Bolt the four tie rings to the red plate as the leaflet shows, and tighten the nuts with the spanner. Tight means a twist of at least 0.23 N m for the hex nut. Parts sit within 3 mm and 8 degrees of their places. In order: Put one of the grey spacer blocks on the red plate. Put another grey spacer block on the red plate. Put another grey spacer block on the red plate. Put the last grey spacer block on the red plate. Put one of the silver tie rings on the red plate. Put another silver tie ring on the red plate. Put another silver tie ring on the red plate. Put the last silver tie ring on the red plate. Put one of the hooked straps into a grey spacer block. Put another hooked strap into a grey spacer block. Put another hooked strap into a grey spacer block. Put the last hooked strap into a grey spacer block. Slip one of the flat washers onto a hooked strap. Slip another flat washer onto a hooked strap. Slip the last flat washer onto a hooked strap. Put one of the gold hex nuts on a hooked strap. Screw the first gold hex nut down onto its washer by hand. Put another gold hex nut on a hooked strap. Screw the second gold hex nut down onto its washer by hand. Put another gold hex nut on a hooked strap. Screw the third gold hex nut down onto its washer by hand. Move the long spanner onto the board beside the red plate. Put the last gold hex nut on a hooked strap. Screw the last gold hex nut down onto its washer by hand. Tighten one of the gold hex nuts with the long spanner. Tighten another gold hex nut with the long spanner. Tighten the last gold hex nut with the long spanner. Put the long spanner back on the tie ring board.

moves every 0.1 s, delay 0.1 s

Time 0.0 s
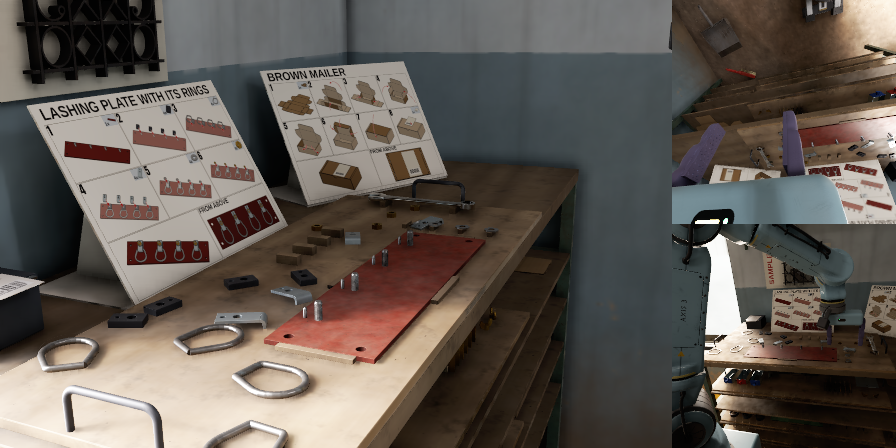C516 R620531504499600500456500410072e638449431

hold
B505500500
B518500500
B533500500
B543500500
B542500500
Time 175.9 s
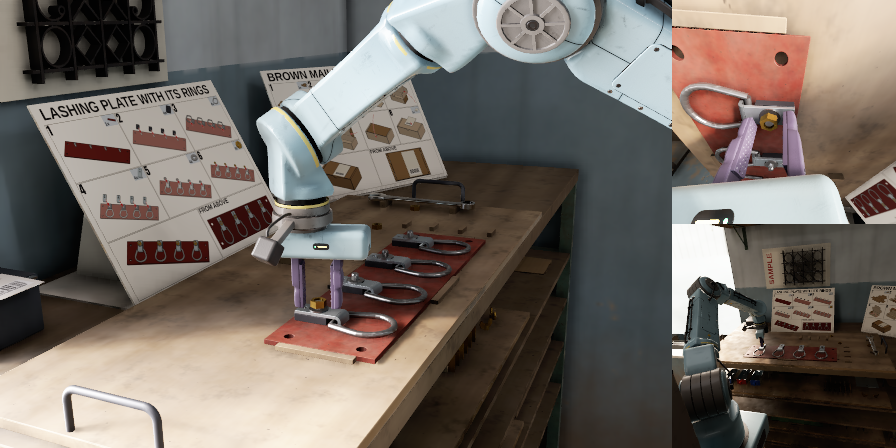C516 R487585461500600500400500498032e540495413

R502499493500445500500
R503500493499444500500
R505500494499445499500
R506500495500445499500e509489514
R507500497500445500500e509489514
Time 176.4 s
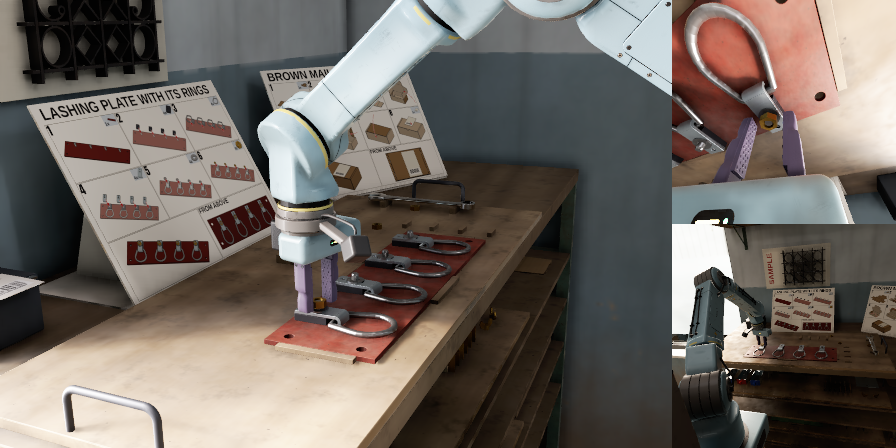C516 R489584458500600500451500413032e545487422

R507500498500446500500
R507499500500445500500
R507500501499445500500
R507500503499445500500
R506500504500445500500
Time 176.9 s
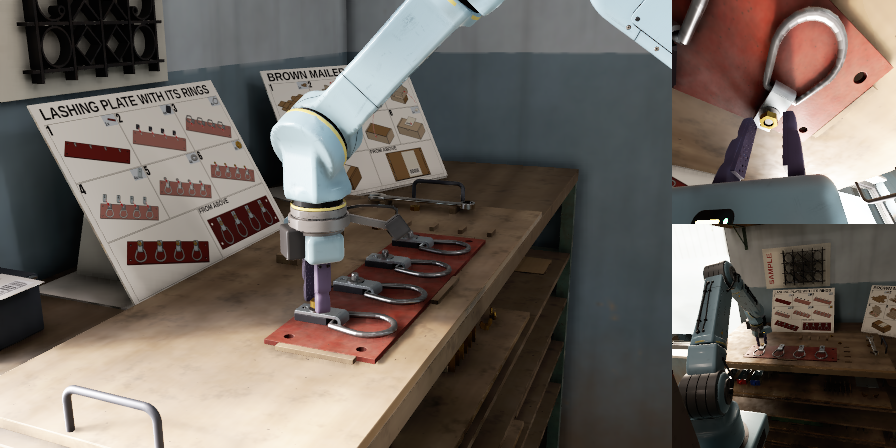C516 R493584458500600500550500413032e551482433

R505500505500445500500
R504500506500445499500
R503500507500445499500e506501520
R501500507499445500500e506502520
R497500506499445500500
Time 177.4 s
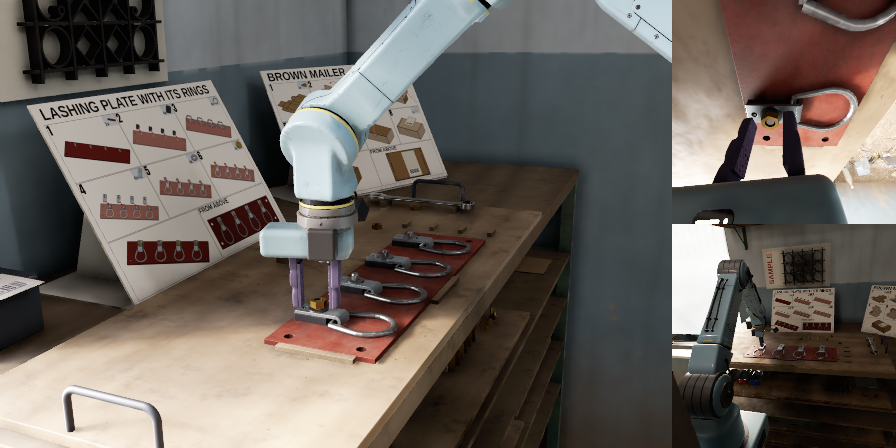C516 R494584461500600500600500500032e555482444

R494500505499447500500
R495500503500456500500
R497500503500467500500
R498500501500482500500
hold
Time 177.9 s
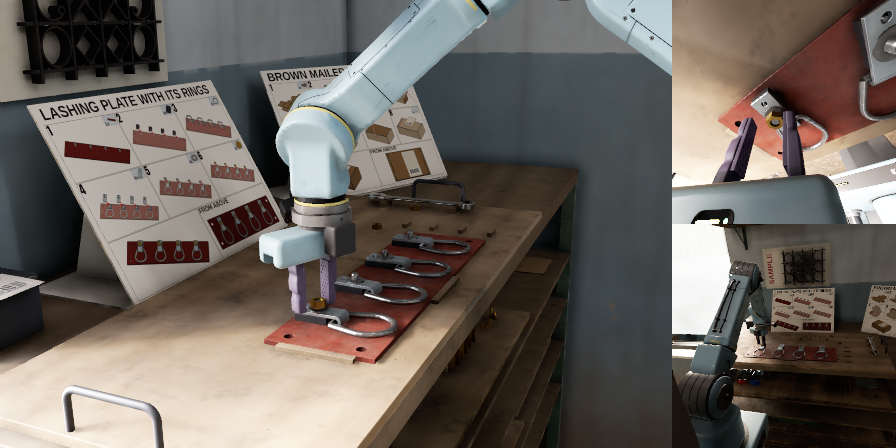C516 R493584463500600500576500565032e557485452

hold
R499500500500500500468
R499500499500502500500
R499500498500513500500
R500500497500526500500
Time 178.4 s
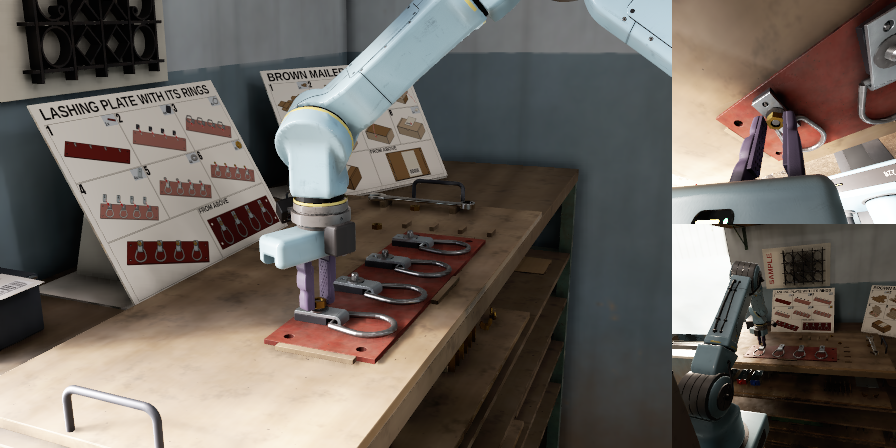C516 R493584462500600500580500560017e557485451

R501500497500540501500
R501500496500551501500
R500500495500555500500
R499500495500556500500
R498500495501556500500e492499475
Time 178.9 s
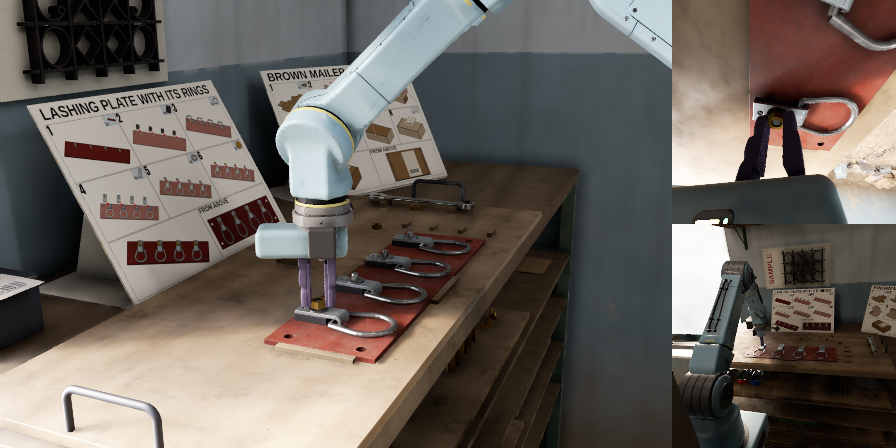C516 R493584461500600499597500474016e554483443

R497500496501555500500e491500474
R497500496501555500500e492502476
R496500497500556501500e492503477
R495500497500555501500e491504478
R495500498501555500500
